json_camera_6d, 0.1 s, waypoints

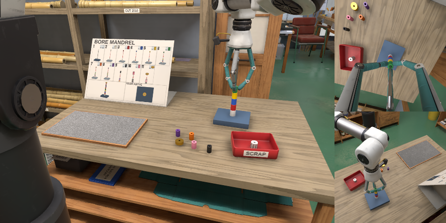R 252 -89 888, 3 90 43, 48 -39 79, 15, tips 0 -13 198, 12 7 199, -11 7 199. Camera 1210, -2 -90 -43
{"arm": {"position": [0.252, -0.089, 0.888], "rotation": [-0.878, -0.185, 0.441, 0.478, -0.391, 0.787], "gripper": 0.015, "thumb": [0.000, -0.013, 0.198], "index": [0.012, 0.007, 0.199], "middle": [-0.011, 0.007, 0.199]}}

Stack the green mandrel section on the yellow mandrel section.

{"arm": {"position": [0.243, -0.103, 0.866], "rotation": [-0.869, -0.192, 0.455, 0.493, -0.386, 0.779], "gripper": 0.021, "thumb": [0.000, -0.017, 0.199], "index": [0.015, 0.010, 0.199], "middle": [-0.015, 0.009, 0.199]}}
